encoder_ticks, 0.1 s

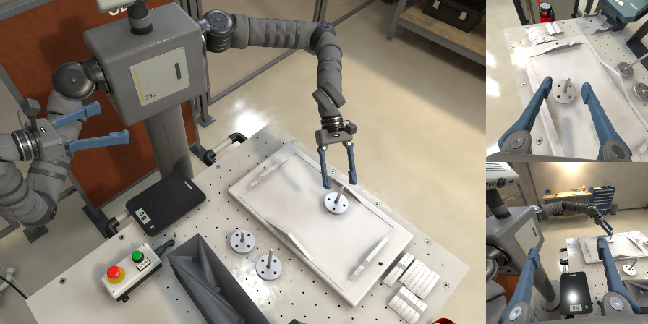R joints 52 40 11 114 -90 126 -63, 343 -223 1317, -12 95 -29, 99 15 9, 124. L joints 73 66 -72 110 -133 58 13, 648 291 1027, 69 -27 -67, -36 -93 0, 64. Camera 998 -283 1937, -50 33 -80, 55 83 0
2642,2503,2175,3345,1018,3478,1333,124,2875,2798,1226,3303,539,2712,2201,64

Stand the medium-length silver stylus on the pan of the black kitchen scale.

2641,2503,2175,3345,1018,3478,1333,124,2848,2772,1220,3274,516,2683,2215,44
